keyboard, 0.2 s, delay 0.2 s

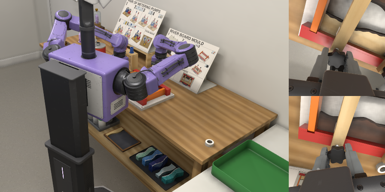R 120 852 1664, 0 100 0, -91 0 42, 34. L -112 851 1654, 0 100 0, 80 0 -60, 34. Base. Camera 958, 2 51 86, 100 -4 0

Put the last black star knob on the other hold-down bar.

R> f2 x33 L> f2 w1 x10
